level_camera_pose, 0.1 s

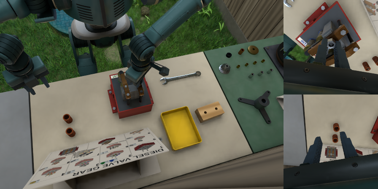R -319 641 323, 0 100 0, 82 1 58, 40. L 26 688 381, 0 100 0, -59 0 -81, 16. Base. Camera 881, 5 90 43, 100 -5 0
R420660331500600500582501558040 L506672345500600500441500419016 B500500500

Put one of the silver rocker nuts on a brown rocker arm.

R420660331499600500582501558040 L507673345500600500411500454007
